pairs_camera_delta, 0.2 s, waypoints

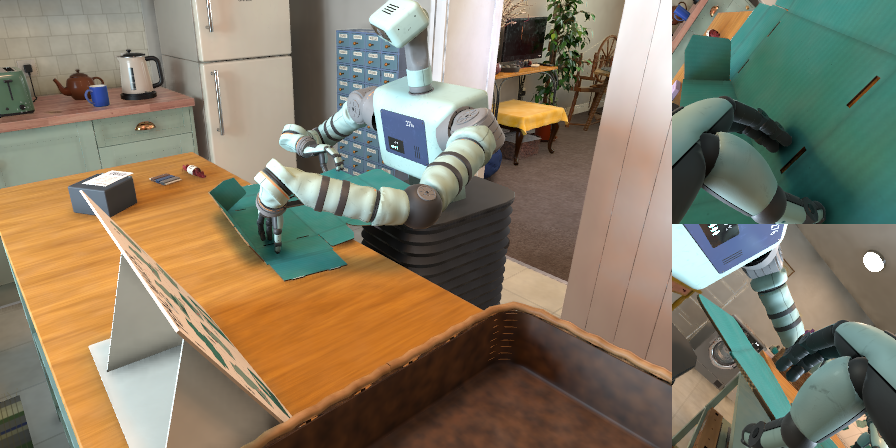R -3 -149 1458, 43 88 -19, 44 -39 -81, 51, tips 13 6 104, 18 70 105, 3 70 105. L -143 41 1141, 1 91 42, 45 37 -82, 55, tips 12 -6 105, 18 -72 106, 3 -77 105. Base. Camera 522, -1 -91 -41

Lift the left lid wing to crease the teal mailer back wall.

R: position x=-15 y=-38 z=-27 rotation rx=+1.4 ry=+1.0 rz=+1.4 grip=-2 thumb thumb_x=-1 thumb_y=+2 thumb_z=+0 index index_x=+0 index_y=+0 index_z=+0 middle middle_x=+0 middle_y=+0 middle_z=+0 | L: position x=+0 y=+9 z=+3 rotation rx=+0.1 ry=+0.0 rz=-0.2 grip=+7 thumb thumb_x=+1 thumb_y=+4 thumb_z=+0 index index_x=+0 index_y=-5 index_z=+0 middle middle_x=+0 middle_y=-1 middle_z=+1 | base forward=+0 left=+0 turn_left=+0.0
